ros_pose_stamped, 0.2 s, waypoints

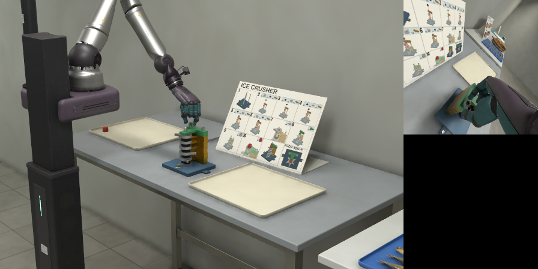R 373 -213 168, -2 0 -100, 18 -98 -1, 13, tips 15 27 124, 15 66 125, 6 43 74, -10 41 66, -22 40 59. Base. Camera -1142 -1862 813, 66 69 -30, 72 -69 0
pose: {position: {x: 0.3732, y: -0.2126, z: 0.1677}, orientation: {x: -0.996, y: -0.089, z: 0.008, w: 0.003}}
gripper: {position: 0.0126}
thumb: {thumb_x: 0.0152, thumb_y: 0.0271, thumb_z: 0.1243}
index: {index_x: 0.0152, index_y: 0.0662, index_z: 0.1252}
middle: {middle_x: 0.0062, middle_y: 0.0433, middle_z: 0.0743}
ring: {ring_x: -0.0099, ring_y: 0.0407, ring_z: 0.0662}
little: {little_x: -0.0216, little_y: 0.0395, little_z: 0.0590}
base: {forward: 0.0000, left: 0.0000, turn_left: 0.000}

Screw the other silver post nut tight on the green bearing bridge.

pose: {position: {x: 0.3732, y: -0.2126, z: 0.1677}, orientation: {x: -0.931, y: -0.364, z: 0.003, w: 0.000}}
gripper: {position: 0.0117}
thumb: {thumb_x: 0.0160, thumb_y: 0.0270, thumb_z: 0.1243}
index: {index_x: 0.0151, index_y: 0.0659, index_z: 0.1252}
middle: {middle_x: 0.0061, middle_y: 0.0434, middle_z: 0.0746}
ring: {ring_x: -0.0099, ring_y: 0.0409, ring_z: 0.0655}
little: {little_x: -0.0217, little_y: 0.0397, little_z: 0.0590}
base: {forward: 0.0002, left: 0.0006, turn_left: 0.000}
